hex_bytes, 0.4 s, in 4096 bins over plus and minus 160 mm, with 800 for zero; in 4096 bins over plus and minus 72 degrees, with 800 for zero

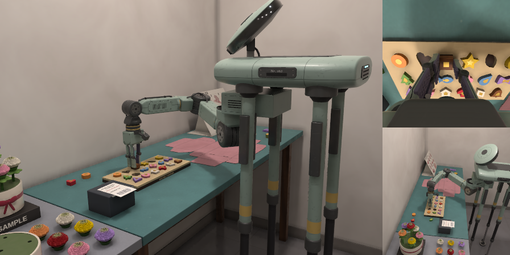R -263 480 1478, 0 100 0, 55 0 83, 29. Base. Camera 1331, 0 22 98, 100 2 0

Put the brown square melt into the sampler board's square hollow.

80380283F800800800CA6800800800
